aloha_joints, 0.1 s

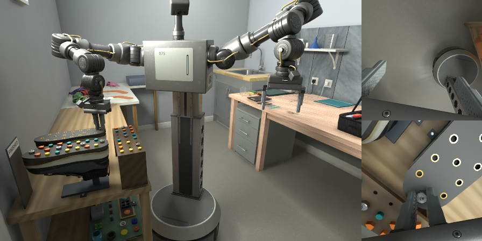R joints 103 34 -111 115 -72 4 163, 477 -237 199, 0 1 -100, 11 -99 -1, 16. L joints -12 122 5 120 -66 23 130, 367 516 327, 0 0 -100, 0 -100 0, 110. Torso joints 802. Base. Camera 1236 421 569, -89 -31 -34, -33 95 -1
[-0.205, 2.134, 0.092, 2.093, -1.157, 0.400, 2.264, 1.00, 1.800, 0.599, -1.945, 2.005, -1.262, 0.067, 2.843, 0.15, 0.802, 0.000, 0.000, 0.000]

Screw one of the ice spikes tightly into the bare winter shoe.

[-0.208, 2.134, 0.093, 2.094, -1.155, 0.399, 2.265, 1.00, 1.814, 0.594, -1.973, 2.007, -1.240, 0.069, 2.629, 0.28, 0.803, 0.000, 0.000, 0.000]
